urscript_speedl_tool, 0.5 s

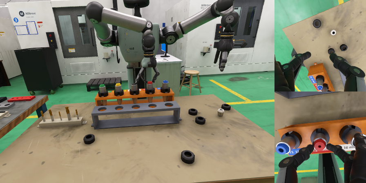R 65 273 884, 1 100 0, -100 1 -2, 28, tips 0 -24 144, 23 83 143, 0 22 146, -23 83 144. L 454 188 799, -2 100 0, -37 0 -93, 44, tips 0 32 145, 23 -103 129, 0 -30 147, -23 -99 132. Base. Camera 450, -2 36 93, 100 5 0

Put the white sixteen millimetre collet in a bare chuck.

speedl(in_tool([0.059, 0.130, -0.102, 0.00, 0.00, 0.00]), a=5) # right
rq_move(166) # right
set_thumb([0.000, -0.014, 0.000]) # right
set_index([0.000, 0.032, -0.022]) # right
set_middle([0.000, 0.017, 0.000]) # right
set_ring([0.000, 0.024, -0.016]) # right
speedl(in_tool([0.029, 0.085, 0.180, 0.00, 0.02, -0.27]), a=5) # left
rq_move(167) # left
set_thumb([0.000, 0.000, 0.000]) # left
set_index([0.000, 0.000, 0.000]) # left
set_middle([0.000, 0.000, 0.000]) # left
set_ring([0.000, 0.000, 0.000]) # left
set_base([0.000, 0.000, 0.000])
